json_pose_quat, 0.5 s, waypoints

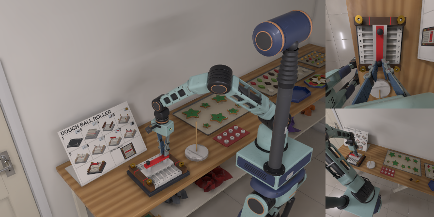R 420 327 134, 0 1 -100, 98 19 1, 16. Base. Camera -659 1147 1210, 68 -52 -52, -64 -77 -6
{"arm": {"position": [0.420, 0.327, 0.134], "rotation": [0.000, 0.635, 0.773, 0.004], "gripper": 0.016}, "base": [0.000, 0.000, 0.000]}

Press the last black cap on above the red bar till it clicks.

{"arm": {"position": [0.420, 0.327, 0.126], "gripper": 0.007}}
